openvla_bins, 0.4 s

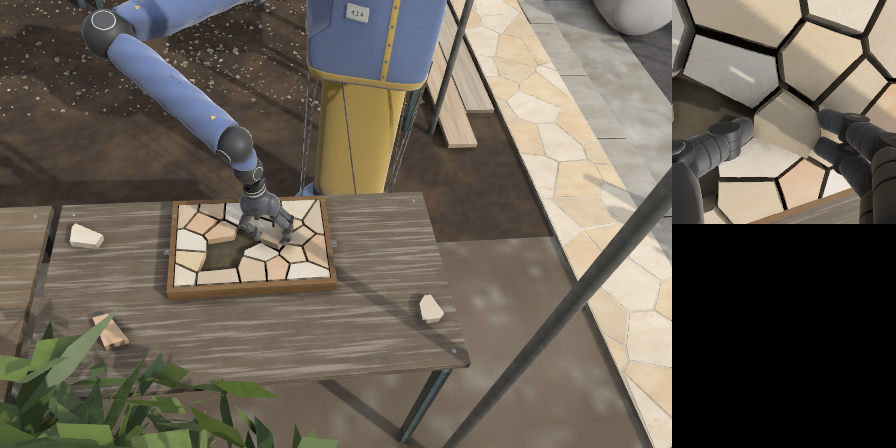R -192 33 1606, 13 66 74, 98 1 -18, 59, tips 0 -41 176, 15 41 178, -15 41 178. Base. Camera 1369, 9 -61 -79

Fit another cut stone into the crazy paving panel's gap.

128 132 132 128 128 128 73 128 128 128 128 128 128 128 128 128 128 128 128
